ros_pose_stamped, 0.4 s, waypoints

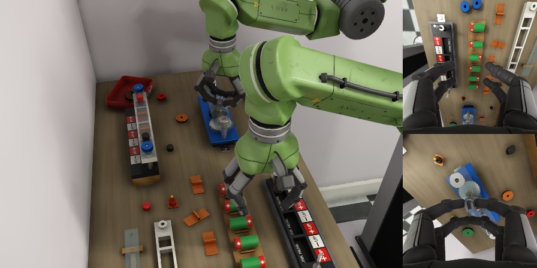R 417 -189 95, 0 0 -100, 86 -50 0, 12, tips 18 -14 131, 18 14 130, -18 5 131, -18 -6 131. L 426 165 150, 0 0 -100, 100 0 0, 55, tips 18 36 146, 18 -36 146, -18 -36 147, -18 36 146. Base. Camera 587 585 683, -11 -74 -66, -98 17 -3
right_pose: {position: {x: 0.4174, y: -0.1886, z: 0.0950}, orientation: {x: -0.867, y: -0.498, z: 0.002, w: 0.000}}
right_gripper: {position: 0.0120}
right_thumb: {thumb_x: 0.0184, thumb_y: -0.0139, thumb_z: 0.1305}
right_index: {index_x: 0.0184, index_y: 0.0140, index_z: 0.1302}
right_middle: {middle_x: -0.0184, middle_y: 0.0050, middle_z: 0.1310}
right_ring: {ring_x: -0.0184, ring_y: -0.0061, ring_z: 0.1307}
left_pose: {position: {x: 0.4263, y: 0.1649, z: 0.1504}, orientation: {x: -0.708, y: -0.707, z: 0.000, w: 0.001}}
left_gripper: {position: 0.0554}
left_thumb: {thumb_x: 0.0184, thumb_y: 0.0357, thumb_z: 0.1463}
left_index: {index_x: 0.0184, index_y: -0.0357, index_z: 0.1465}
left_middle: {middle_x: -0.0184, middle_y: -0.0356, middle_z: 0.1465}
left_ring: {ring_x: -0.0184, ring_y: 0.0357, ring_z: 0.1465}
base: {forward: 0.0000, left: 0.0000, turn_left: 0.000}

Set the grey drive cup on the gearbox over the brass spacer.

right_pose: {position: {x: 0.4171, y: -0.1892, z: 0.0878}, orientation: {x: -0.867, y: -0.498, z: 0.000, w: 0.001}}
right_gripper: {position: 0.0000}
right_thumb: {thumb_x: 0.0184, thumb_y: -0.0053, thumb_z: 0.1257}
right_index: {index_x: 0.0184, index_y: 0.0012, index_z: 0.1239}
right_middle: {middle_x: -0.0184, middle_y: -0.0085, middle_z: 0.1226}
right_ring: {ring_x: -0.0184, ring_y: 0.0066, ring_z: 0.1222}
left_pose: {position: {x: 0.4262, y: 0.1649, z: 0.1504}, orientation: {x: -0.708, y: -0.707, z: 0.000, w: 0.001}}
left_gripper: {position: 0.0559}
left_thumb: {thumb_x: 0.0184, thumb_y: 0.0354, thumb_z: 0.1463}
left_middle: {middle_x: -0.0184, middle_y: -0.0360, middle_z: 0.1465}
base: {forward: 0.0000, left: -0.0001, turn_left: 0.000}
